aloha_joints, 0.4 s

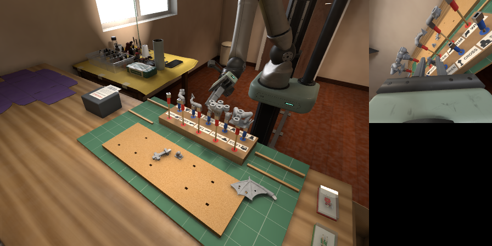R joints 52 27 35 138 -19 -50 -138, 568 -118 123, 96 0 -29, -22 -63 -74, 26. Torso joints 449. Base. Camera 1122 138 491, -66 -44 -61, -56 83 0
[0.909, 0.470, 0.609, 2.409, -0.327, -0.871, -2.404, 0.23, 0.449, 0.000, 0.000, 0.000]

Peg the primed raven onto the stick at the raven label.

[0.857, 0.339, 0.622, 2.307, -0.156, -0.427, -2.282, 0.23, 0.449, 0.000, 0.000, 0.000]
